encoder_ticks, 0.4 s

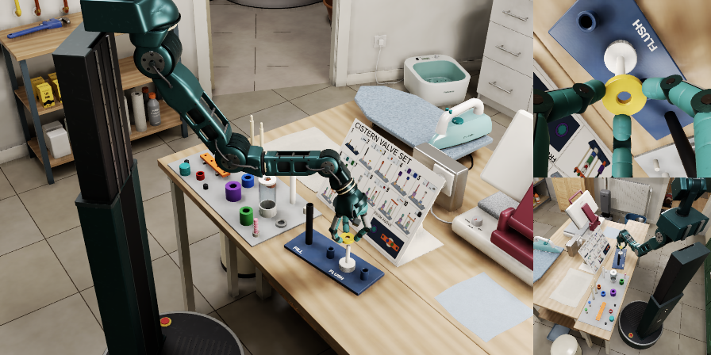R joints -2 26 68 -13 -57 -159, 592 -5 133, 0 0 -100, -96 27 1, 35, tips 0 -26 152, 26 15 152, -19 11 151. Torso joints 836. Base. Camera 620 -1556 1431, -14 80 -58, 99 16 -1
2028,2344,2825,1898,1403,240,35,0,-26,152,26,15,152,-19,11,151,836,0,0,2048

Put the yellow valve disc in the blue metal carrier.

2041,2354,2785,1900,1440,234,20,0,-17,149,12,7,146,-7,3,145,836,0,0,2048
